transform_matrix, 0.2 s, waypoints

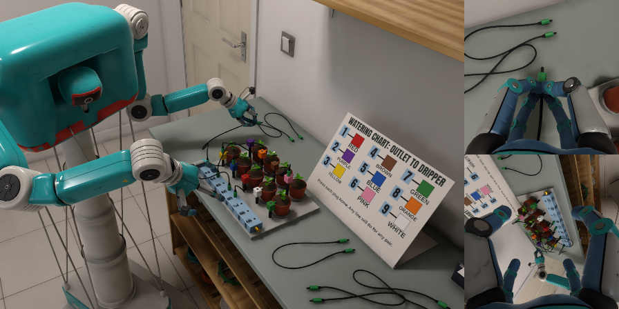R 565 -38 306, 13 63 -76, -99 6 -12, 100, tips 0 -57 124, 57 0 123, 0 57 123, -57 0 123. L 312 587 100, 49 49 -72, 86 -12 50, 1, tips 0 6 119, 5 0 118, 0 -9 121, -9 0 121. Base. Camera 1094 -652 1003, -47 66 -59, 81 58 0
right matrix: 0.028 -0.991 0.131 0.565 -0.771 0.062 0.634 -0.038 -0.636 -0.119 -0.763 0.306; gripper: 0.100; thumb: 0.000 -0.057 0.124; index: 0.057 0.000 0.123; middle: 0.000 0.057 0.123; ring: -0.057 0.000 0.123
left matrix: -0.157 0.859 0.487 0.312 0.860 -0.123 0.495 0.587 0.485 0.496 -0.720 0.100; gripper: 0.001; thumb: 0.000 0.006 0.119; index: 0.005 0.000 0.118; middle: 0.000 -0.009 0.121; ring: -0.009 0.000 0.121
base: 0.000 0.000 0.000

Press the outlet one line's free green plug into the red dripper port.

right matrix: 0.029 -0.991 0.132 0.565 -0.771 0.061 0.634 -0.038 -0.636 -0.120 -0.762 0.307; gripper: 0.101
left thumb: 0.000 -0.006 0.111; index: -0.013 0.000 0.104; middle: 0.000 0.016 0.102; ring: 0.015 0.000 0.102
base: 0.000 0.000 0.001
